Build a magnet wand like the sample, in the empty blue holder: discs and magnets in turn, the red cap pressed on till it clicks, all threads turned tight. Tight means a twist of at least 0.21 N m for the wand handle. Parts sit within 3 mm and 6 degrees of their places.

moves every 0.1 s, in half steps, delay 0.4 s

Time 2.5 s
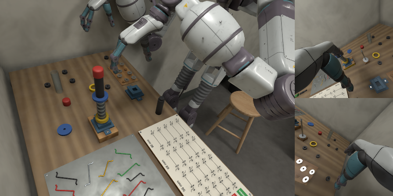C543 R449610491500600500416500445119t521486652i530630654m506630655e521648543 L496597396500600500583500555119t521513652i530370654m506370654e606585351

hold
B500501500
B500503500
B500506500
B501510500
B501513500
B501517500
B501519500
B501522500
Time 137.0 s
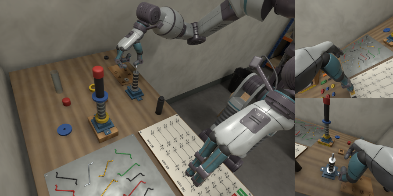C543 R491631438512596473411499455019t524530633i526585635m509554593e588625532 L550597305500600500583500556119t521513652i530370654m506370654e661585260

R449536594499540502500
R449536594500540500500
R448534593500540500500
R448536591499540502500
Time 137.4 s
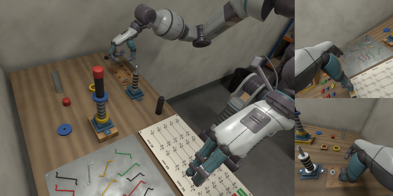C543 R481639458506595469402500481019t524530633i526585635m509554593e597628531 L550597305500600500583500556119t521513652i530370654m506370654e661585260

R450536592499540502500
R454534584500536500500
R460528572500532500500
R471518548499522502500
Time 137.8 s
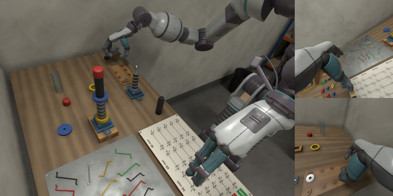C543 R470646477497594467400500509019t524530633i526585635m509554593e601632528 L550597305500600500583500556119t521513652i530370654m506370654e661585260

R487508521
hold
hold
hold
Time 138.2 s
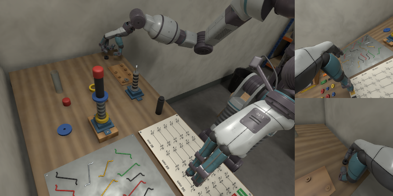C543 R461653495489594467406501534019t524530633i526585635m509554593e600635523 L550597305500600500583500556119t521513652i530370654m506370654e661585260

hold
hold
hold
R487510494
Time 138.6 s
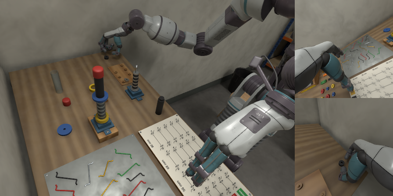C543 R459654498487594468407500538019t524530633i526585635m509554593e600636522 L550597305500600500583500556119t521513652i530370654m506370654e661585260

R474518488
R476524489
R487528494
R496526499500502500500
R500520500
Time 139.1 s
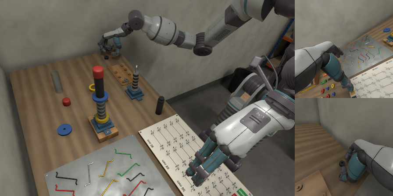C543 R457656497487594468408500538019t524530633i526585635m509554593e599636521 L550597305500600500583500556119t521513652i530370654m506370654e661585260

R500512500
hold
hold
Rt500501500i500498500
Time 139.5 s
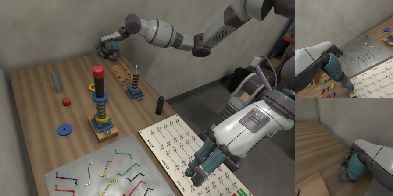C543 R455661496487594468408500539019t524530633i526585635m509554593e597637519 L550597305500600500583500556119t521513652i530370654m506370654e661585260

Rt500505500i500495500
hold
Ri501495500
Rt500502500i501495500
Ri501495500
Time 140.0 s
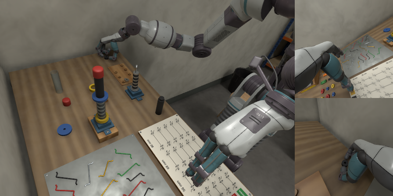C543 R455662496487594468408500539019t524531633i526585635m509554593e598637519 L550597305500600500583500556119t521513652i530370654m506370654e661585260

Rt500498500i499500500
Rt500500499i500499499m500500499
Rt500503499i500497498m500500496
Ri501496498
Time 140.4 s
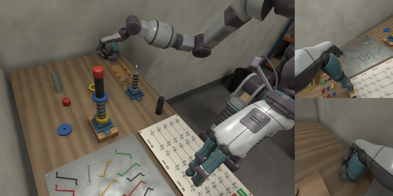C543 R455662496487594468408500539011t524535633i526578635m509554593e598637519 L550597305500600500583500556119t521513652i530370654m506370654e661585260

R500498500t500501500i500498500m500500496
R500490500t500501500i500498500m500500496
R504480495502498501500m500500496
R516464475502488501500t500502499i501497499m500500496
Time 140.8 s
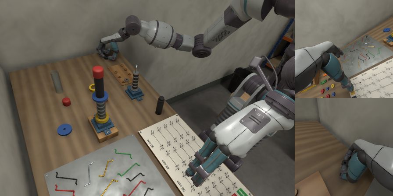C543 R455662496487594468408500539010t525535633i526577635m509555590e598637519 L550597305500600500583500556119t521513652i530370654m506370654e661585260

R531454451501480498500m500500498
R544448429499472498500t500502499i501496499
R551448419498466499500t500503499m500500499
R555448414500462500500i500495498m500500498
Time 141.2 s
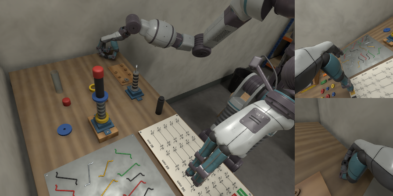C543 R455659495487594469407499537010t525536633i526577635m509555585e597637519 L550597305500600500583500556119t521513652i530370654m506370654e661585260

R555446412500462500500t500504499m500501497
R555446414499462498500i501495498m500501497
R555446414499462498500t500505498i501494497m500501497
R555448412499462498500
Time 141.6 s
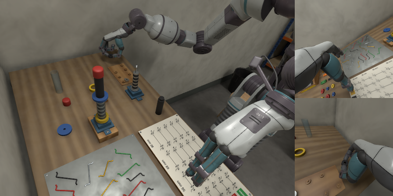C543 R465648480494594467401499517009t525536633i527577636m509555583e599634524 L550597305500600500583500556119t521513652i530370654m506370654e661585260

R553448411499462498500t500506498
R553448411497462497500
R553446411496462499500
R555446412498462499500e451484498
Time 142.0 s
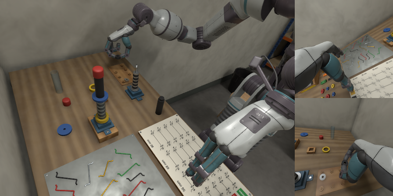C543 R476637462503594467400499491010t524536633i526576635m509556579e597630529 L550597305500600500583500556119t521513652i530370654m506370654e661585260

R555446414499464498500
R547452424499468498500
R537464440499474498500
R521480464
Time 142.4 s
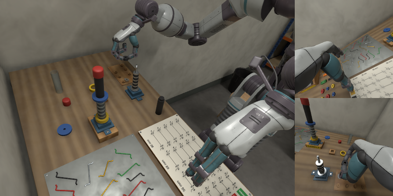C543 R488626443511594469407500464010t524536633i526576635m509556579e589626532 L550597305500600500583500556119t521513652i530370654m506370654e661585260

R508492488498494499500
Rt501505499i501494498
Rt500503499i500496499
Rm500499502
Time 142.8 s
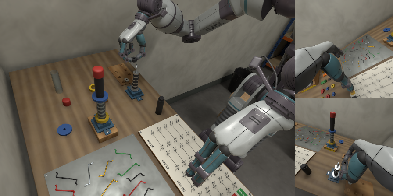C543 R497617429518594472416500446010t524536633i526576635m509556579e578622531 L550597305500600500583500556119t521513652i530370654m506370654e661585261

Rm500499503
Rm500499503
Rm500500502
hold
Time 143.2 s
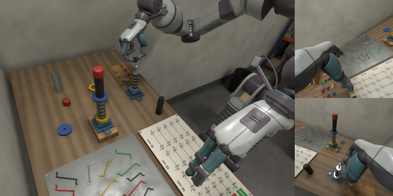C543 R497617429519594472417500445010t524536633i526576636m509556579e577622531 L550597305500600500583500556119t521513652i530370654m506370654e661585261

hold
R508502486
R516506473
R513510479
R507512492
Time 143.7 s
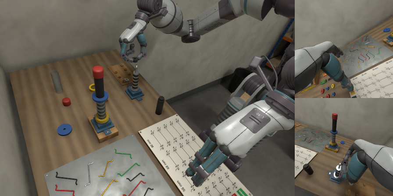C543 R497617428519594472417500445009t524536633i526576636m509555582e577622531 L550597305500600500583500556119t521513652i530370654m506370654e661585261

R502514499498500499500
R500516500
R500530500
R500544500
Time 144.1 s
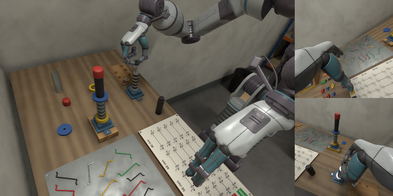C543 R499618425519594472417500445009t524536633i526576636m509555583e577623530 L550597305500600500583500556119t521513652i530370654m506370654e661585261

R500542500
R500528500
R500514500
hold
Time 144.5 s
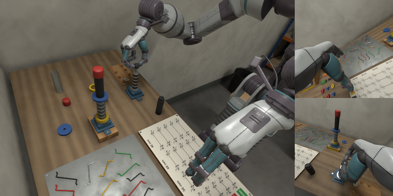C543 R499622425519594471417500445009t524536633i526576636m509555583e580624529 L550597305500600500583500556119t521513652i530370654m506370654e661585261

hold
Rt500502500i500497499m500500501
Rt500501500i500499500
Rt500500499i500501500m500500499
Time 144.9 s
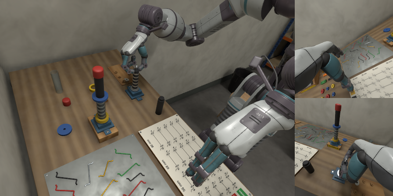C543 R499629425519594471417500445009t524536633i526576636m509555583e584626529 L550597305500600500583500556119t521513652i530370654m506370654e661585261

Rt500499500m500500499
Rt500499500
Rt500498500i500501500
Rt500497500i499503500
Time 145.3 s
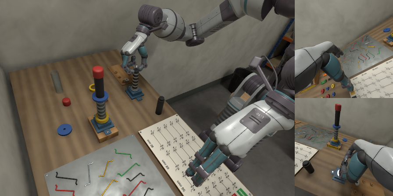C543 R499629425519594471417500445010t524536634i526577636m509555583e584626529 L550597305500600500583500556119t521513652i530370654m506370654e661585261

Rt500493500i499509499m500500503
Rt500496500i499507499m500499506
Rt500499500m500500507
Rt500502500m500500506
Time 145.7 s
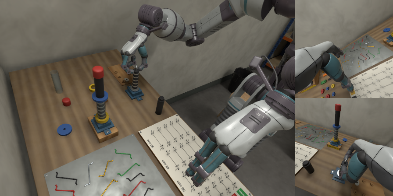C543 R500629425519594471417500445013t524534633i526578636m509555582e584626529 L550597305500600500583500556119t521513652i530370654m506370654e661585261

Rm500500504
R499498502e501504496
R492498512m500500501
R485498523500502500500
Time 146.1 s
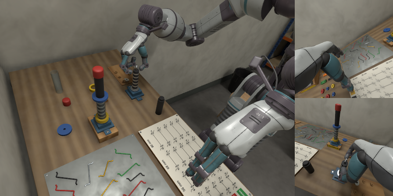C543 R500629425519594471417500445021t524529633i525586635m509555589e584626529 L550597305500600500583500556119t521513652i530370654m506370654e661585261

R479506536500510500500
R479516544500518500500m500500501
R486528542501526502500
R492534533501534502500
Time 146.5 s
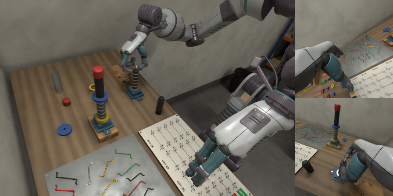C543 R499628426519594471416500445019t524531633i525586635m509554592e584626529 L550597305500600500583500556119t521513652i530370654m506370654e661585260

R498538527501538502500
R498540527499538502500
R496540526499536502500
R496540526501536502500
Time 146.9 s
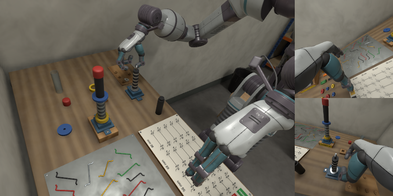C543 R495631434515594469411499455019t524531633i525586635m509554593e590627530 L550597305500600500583500556119t521513652i530370654m506370654e661585260

R496540526501538502500
R498540527501538502500
R499540525501536502500
R497538524501536502500
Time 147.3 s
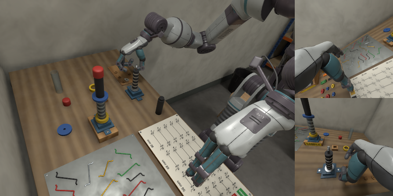C543 R494641440504594466401499484019t524531633i525586635m509554593e603634525 L550597305500600500583500556119t521513652i530370654m506370654e661585260

R498534520501532502500
R497528516502526501500
R500516508502514501500
hold
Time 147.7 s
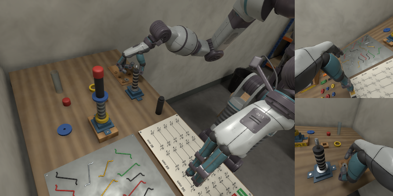C543 R493648445495594466400498507019t524531633i525586635m509554593e615640516 L550597305500600500583500556119t521513652i530370654m506370654e661585260

hold
hold
hold
hold
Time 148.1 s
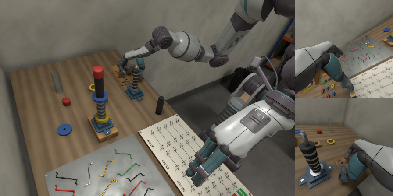C543 R492653449488594468403497525019t524531633i525586635m509554593e621645507 L550597305500600500583500556119t521513652i530370654m506370654e661585260

hold
R486512492
R473526484
R477532485
R490528493
R499518498
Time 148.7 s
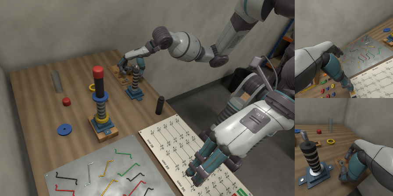C543 R492653449488594468403496525019t524531633i525586635m509554593e621645507 L550597305500600500583500556119t521513652i530370654m506370654e661585260

hold
hold
hold
Rt500502500i500498500
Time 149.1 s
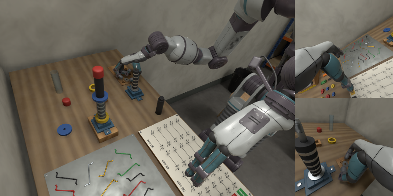C543 R488660446489594468403497525019t524531633i525586635m509554593e619646505 L549597305500600500583500556119t521513652i530370654m506370654e661585261

Rt500505500i501495500
Ri501495500
Ri501495500
Ri500495500
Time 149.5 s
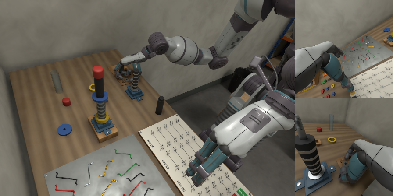C543 R488660446488594468403496525019t524531633i525586635m509554593e620646504 L550597305500600500583500556119t521513652i530370654m506370654e661585260

Rt500501500i500495500
Rt500502500i500500499
Rt500503500i500501499
Rt500503500
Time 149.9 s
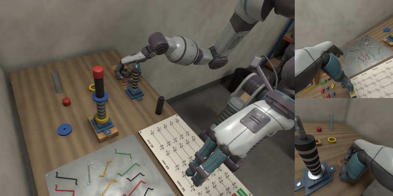C543 R488660446488594468403496525011t524536633i526580636m509554593e620646504 L550597305500600500583500556119t521513652i530370654m506370654e661585260

Rt500504500
hold
Rt500500499i500498499
Rt500502498i501495498m500500497
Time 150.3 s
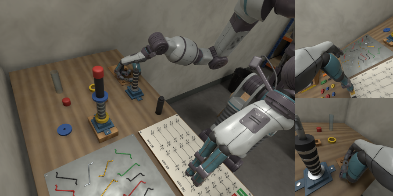C543 R488660446488594468403497525009t524538634i526580635m509554593e620646504 L550597305500600500583500556119t521513652i530370654m506370654e661585260

Rm500499496
R500498500t500503498m500499496
R500490500t500503499i500497500m500500496
R500480500m500500496
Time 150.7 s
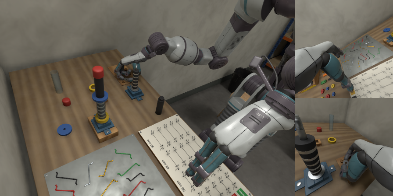C543 R488660446488594468403496525007t524540633i526579635m509554593e620646504 L550597305500600500583500556119t521513652i530370654m506370654e661585260

R502466492500492500500t500502500i500498500m500500496
R506454485500482500500t500504499i500497499m500500496
R510444480501472498500t500498502i500501502m499501508
R511442476499466498500t500501502i500498502
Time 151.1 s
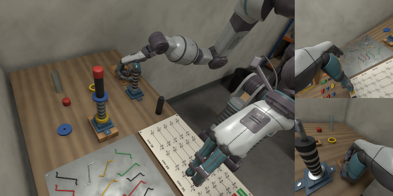C543 R488659446488594468403497525002t524542631i527575633m509554588e619646504 L550597305500600500583500556119t521513652i530370654m506370654e661585260

R508458481499474498500t500502502i500497502
R502482492t500504500i500495500m500500502
Rt500504500i501495500
R500498500500498500500t500504500i501495500
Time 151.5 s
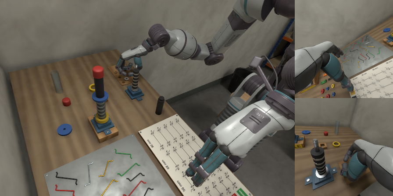C543 R490649443493594467401497511000t524544632i527573635m508554589e614643510 L550597305500600500583500556119t521513652i530370654m506370654e661585260

R500500500
Rt500501499i500498499
R499500502500502500500t500503498i500496497m500500498
R501502504499510502500t500498499i500501498m500500499
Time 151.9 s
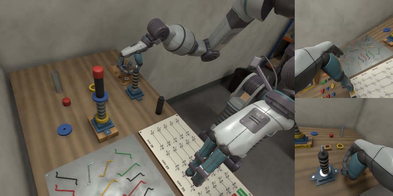C543 R491645441497594466400498503000t524548633i527569636m508554593e609641515 L550597305500600500583500556119t521513652i530370654m506370654e661585260

R502506507498518501500t500489501i499512500
R506512508496526501500t500483501i498517500m500500501
R505512510495532503500t500484502i498516501
R507514512497534503500
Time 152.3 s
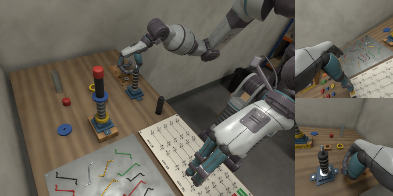C543 R491645442496594467400497503000t524549633i528566635m508554592e609641515 L550597305500600500583500556119t521513652i530370654m506370654e661585260

R507514512497536503500t500497499
R505514512498536501500e536522442
R505514512498534501500t500500499e527512464
R503512511497534503500e519504487
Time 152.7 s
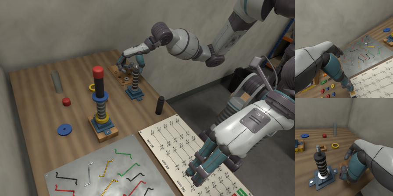C543 R491647443490593465402497520014t524534634i526582635m508554593e616645507 L550597305500600500583500556119t521513652i530370654m506370654e661585260

R505514512495534503500e514502496
R505514512495534503500e509500498
R505514510498534501500e504500499
R504510507498528501500e496496507
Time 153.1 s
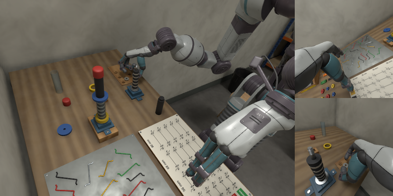C543 R492650446478592467412496547019t524531633i526585635m508554593e623649496 L550597305500600500583500556119t521513652i530370654m506370654e661585261

R502510507498522501500e491494516
R501506504499512502500e492496514
hold
hold
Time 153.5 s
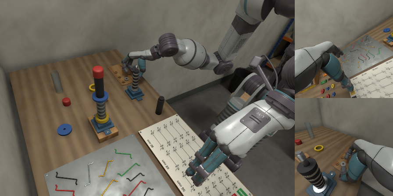C543 R493652448470590470424496565019t524531633i526585635m508554593e625649496 L550597305500600500583500556119t521513652i530370654m506370654e661585260

hold
hold
hold
hold
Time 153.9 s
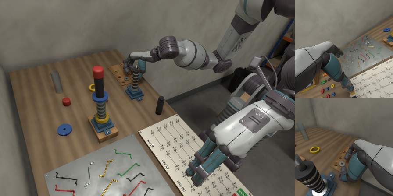C543 R493653450466590472431496573019t524531633i526585636m508554593e624648498 L550597305500600500583500556119t521513652i530370654m506370654e661585260

R484516499
R469532499
R473538498
R485532500
R498518499500502500500e501498502
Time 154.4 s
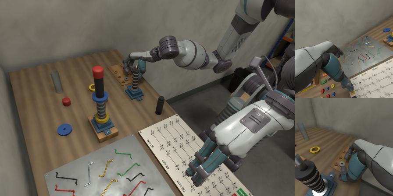C543 R492653449466590472431496572019t524531633i526585635m508554593e624648498 L550597305500600500583500556119t521513652i530370654m506370654e661585260

R502506501e499498504
R500504500500500500500
hold
Rt499500501i500498500
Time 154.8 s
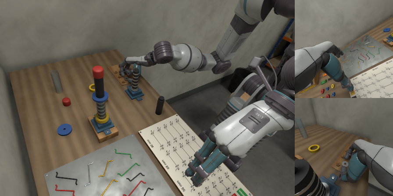C543 R488660449466590472431496572019t525531633i526585636m508554593e623649497 L550597305500600500583500556119t521513652i530370654m506370654e661585260

Rt499504501i500495500
Ri500495500
Ri501495500
Rt499503500i501495500
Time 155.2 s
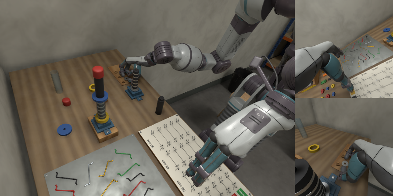C543 R488660449466590472431497573018t525532632i526585636m508554593e622649497 L550597305500600500583500556119t521513652i530370654m506370654e661585260

Ri501495500
Rt499502500i501495500
Rt499503501i500495500
Rt499500500i500498499
